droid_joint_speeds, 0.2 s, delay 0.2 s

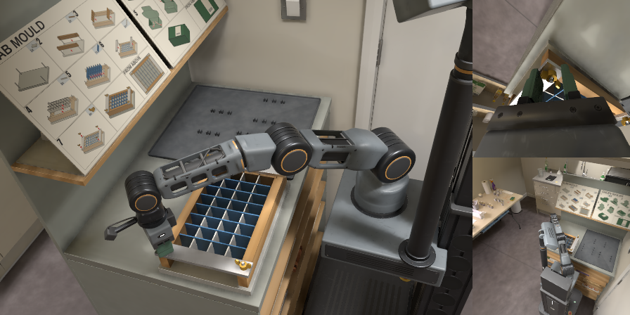R joints -42 58 36 0 86 -10, 524 415 100, 0 0 -100, 78 -62 0, 34. Torso joints 439. Base. Camera 18 934 968, 34 -66 -67, -92 -37 -10

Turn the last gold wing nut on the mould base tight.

[-0.01, -0.87, 1.25, 0.00, -0.39, 0.01, 0.36, -0.001, 0.000, 0.000, 0.00]
